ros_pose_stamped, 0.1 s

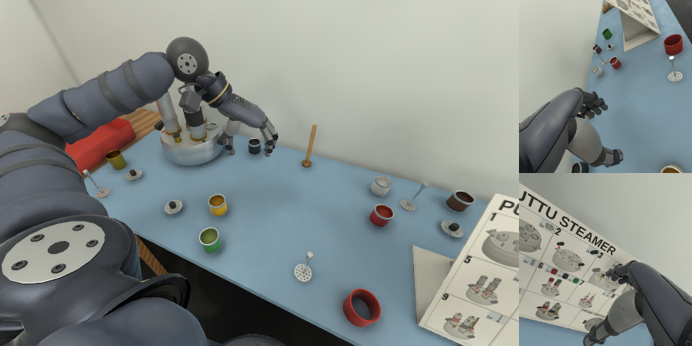R 451 -401 239, 0 0 -100, 100 0 0, 96, tips 15 -12 123, 21 106 124, 4 106 125, -13 107 122, -28 104 102. L 427 292 215, 1 1 -100, -59 81 0, 70, tips 15 -4 124, 21 -89 125, 4 -89 126, -12 -90 122, -27 -90 109. Base. Head 35 45. Camera 117 47 535, 58 41 -71, 57 -82 0
right_pose: {position: {x: 0.4506, y: -0.4007, z: 0.2390}, orientation: {x: 0.707, y: 0.707, z: 0.000, w: 0.000}}
right_gripper: {position: 0.0960}
right_thumb: {thumb_x: 0.0150, thumb_y: -0.0120, thumb_z: 0.1231}
right_index: {index_x: 0.0211, index_y: 0.1056, index_z: 0.1242}
right_middle: {middle_x: 0.0040, middle_y: 0.1063, middle_z: 0.1253}
right_ring: {ring_x: -0.0125, ring_y: 0.1067, ring_z: 0.1216}
right_little: {little_x: -0.0281, little_y: 0.1044, little_z: 0.1022}
left_pose: {position: {x: 0.4267, y: 0.2919, z: 0.2147}, orientation: {x: -0.310, y: 0.951, z: 0.002, w: 0.004}}
left_gripper: {position: 0.0703}
left_thumb: {thumb_x: 0.0148, thumb_y: -0.0038, thumb_z: 0.1242}
left_index: {index_x: 0.0209, index_y: -0.0890, index_z: 0.1253}
left_middle: {middle_x: 0.0035, middle_y: -0.0891, middle_z: 0.1257}
left_ring: {ring_x: -0.0125, ring_y: -0.0897, ring_z: 0.1219}
left_little: {little_x: -0.0270, little_y: -0.0898, little_z: 0.1090}
base: {forward: 0.0000, left: 0.0000, turn_left: 0.000}
head: {pan: 0.612, tilt: 0.787}

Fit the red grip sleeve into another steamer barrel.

right_pose: {position: {x: 0.4506, y: -0.4005, z: 0.2392}, orientation: {x: 0.707, y: 0.707, z: 0.000, w: 0.000}}
right_thumb: {thumb_x: 0.0149, thumb_y: -0.0120, thumb_z: 0.1231}
left_pose: {position: {x: 0.4130, y: 0.2391, z: 0.2006}, orientation: {x: -0.226, y: 0.974, z: 0.001, w: 0.003}}
left_thumb: {thumb_x: 0.0148, thumb_y: -0.0035, thumb_z: 0.1242}
left_index: {index_x: 0.0209, index_y: -0.0892, index_z: 0.1253}
left_middle: {middle_x: 0.0036, middle_y: -0.0895, middle_z: 0.1257}
left_ring: {ring_x: -0.0124, ring_y: -0.0899, ring_z: 0.1219}
left_little: {little_x: -0.0278, little_y: -0.0911, little_z: 0.1083}
